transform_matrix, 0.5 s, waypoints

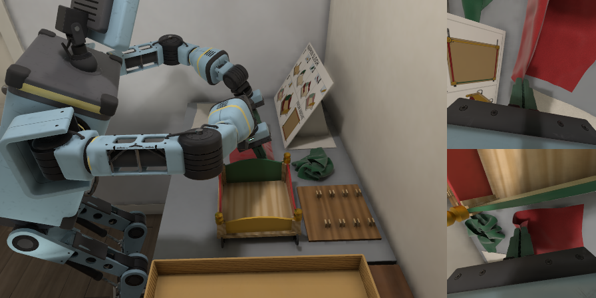R 614 -96 835, 36 -8 -93, -91 20 -37, 2. L 663 134 835, 36 -8 -93, -90 21 -37, 2. Base. Camera 351 -964 1527, 12 81 -58, 98 -20 -7
right matrix: -0.219 -0.906 0.361 0.614 -0.976 0.203 -0.082 -0.096 0.001 -0.371 -0.929 0.835; gripper: 0.002
left matrix: -0.222 -0.905 0.363 0.663 -0.975 0.205 -0.083 0.134 0.001 -0.373 -0.928 0.835; gripper: 0.002
base: 0.000 0.000 0.000

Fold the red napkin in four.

right matrix: -0.221 -0.891 0.397 0.583 -0.975 0.200 -0.093 -0.089 0.003 -0.408 -0.913 0.818
left matrix: -0.222 -0.891 0.395 0.631 -0.975 0.202 -0.091 0.141 0.001 -0.406 -0.914 0.818; gripper: 0.001
